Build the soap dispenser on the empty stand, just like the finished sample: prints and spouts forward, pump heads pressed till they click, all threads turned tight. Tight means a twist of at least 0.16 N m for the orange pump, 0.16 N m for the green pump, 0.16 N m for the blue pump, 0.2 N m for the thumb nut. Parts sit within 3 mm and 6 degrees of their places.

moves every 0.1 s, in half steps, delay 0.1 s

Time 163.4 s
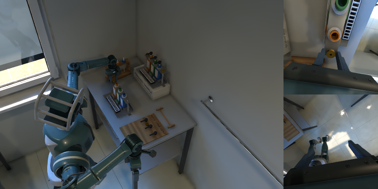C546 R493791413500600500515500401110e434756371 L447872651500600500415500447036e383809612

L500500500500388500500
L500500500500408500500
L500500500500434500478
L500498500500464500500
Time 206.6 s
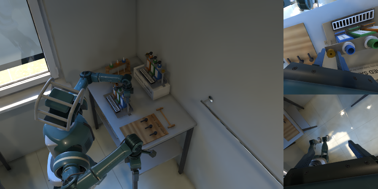C546 R493791413500600500515500401110e434757371 L477872598500600500489500599035e403827611

L500500500500390498500
L500500500500390500500
L500500500500390500500
L500500500500392500500
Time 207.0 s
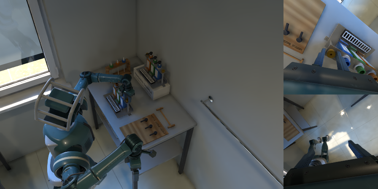C546 R493791413500600500515500401110e434757371 L477872598501600500419500559035e403827611

L500500500500392500500
L500500500500390500500
L500500500500390500500
L500500500500394500500
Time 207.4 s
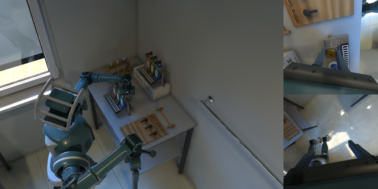C546 R493791413500600500515500401110e434757371 L477872598501600500404501471035e403828610

L500500500500414500500
L500500500500438500478
L500500500500466500500
hold
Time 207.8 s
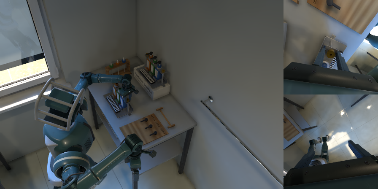C546 R493791413500600500515500401110e434757371 L477872598500600501429501430027e403829610

hold
hold
hold
L500500500500522500500
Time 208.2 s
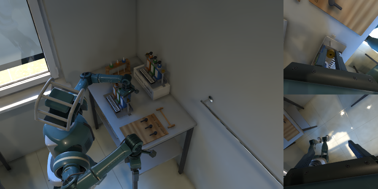C546 R493791413500600500515500401110e434757371 L477872598500600501429501429026e404829610

L500500500500550500500
L502500500500578500500
L502500500500598500500
L502500500500606500500
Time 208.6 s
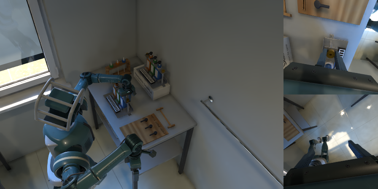C546 R493791413500600500515500401110e434757371 L477872598501600501403501476026e403828610

L502500500500608500500
L502500500500610500500
L502500500500610500500
L502500500500610500500
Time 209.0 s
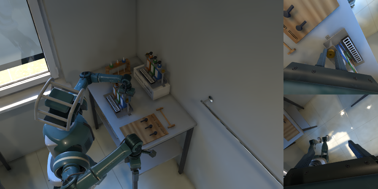C546 R493791413500600500515500401110e434757371 L477872598501600500411500546026e403828611

L502500500500610500500
L504500500500610500500
L504500500500610500500
L504500500500610500500
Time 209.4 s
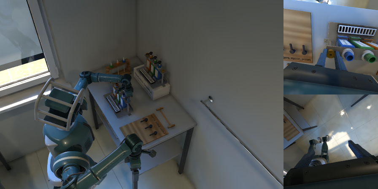C546 R493791413501600500515500401110e434757371 L477872598500600500473500596026e403827611

L504500500500610500500
L504500500500610500500
L504500498500608500500
L504500498500608498500
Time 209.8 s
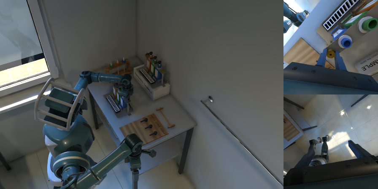C546 R493791413500600500515500401110e434757371 L477872598500600500560500580026e403826611

L504500498500610498500
L504500498500612500500
L504500498500610500500
L504500498498610500500
